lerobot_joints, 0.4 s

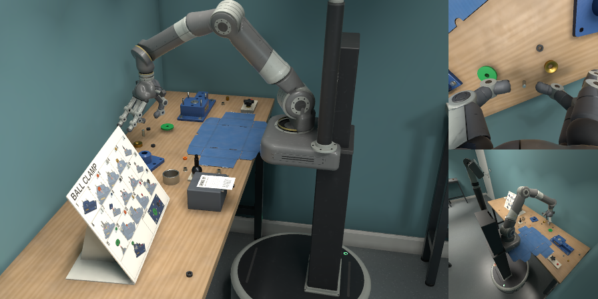R joints -22 35 -32 92 1 69 -95, 646 -22 87, 0 -1 -100, 51 86 -1, 46, tips 0 -36 157, 30 123 159, 0 33 160, -30 125 157. Torso joints 666. Base. Camera -110 1823 953, 21 -87 -45, -97 -23 -1
{"j1.pos": -21.5, "j2.pos": 34.7, "j3.pos": -32.3, "j4.pos": 91.8, "j5.pos": 0.9, "j6.pos": 69.5, "j7.pos": -94.8, "grip.pos": 30, "thumb_x.pos": 0.0, "thumb_y.pos": -35.8, "thumb_z.pos": 157.4, "index_x.pos": 30.3, "index_y.pos": 122.8, "index_z.pos": 158.8, "middle_x.pos": 0.0, "middle_y.pos": 33.4, "middle_z.pos": 160.0, "ring_x.pos": -30.3, "ring_y.pos": 124.6, "ring_z.pos": 156.9, "t1.pos": 666.2, "forward.pos": 0.0, "left.pos": 0.0, "turn_left.pos": 0.0}

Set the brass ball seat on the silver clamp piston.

{"j1.pos": -22.9, "j2.pos": 38.6, "j3.pos": -26.6, "j4.pos": 85.6, "j5.pos": -0.8, "j6.pos": 71.1, "j7.pos": -99.1, "grip.pos": 30, "thumb_x.pos": 0.0, "thumb_y.pos": -35.2, "thumb_z.pos": 158.1, "index_x.pos": 30.3, "index_y.pos": 126.0, "index_z.pos": 156.4, "middle_x.pos": 0.0, "middle_y.pos": 32.7, "middle_z.pos": 159.9, "ring_x.pos": -30.3, "ring_y.pos": 123.8, "ring_z.pos": 157.2, "t1.pos": 666.2, "forward.pos": 0.0, "left.pos": 0.0, "turn_left.pos": 0.0}
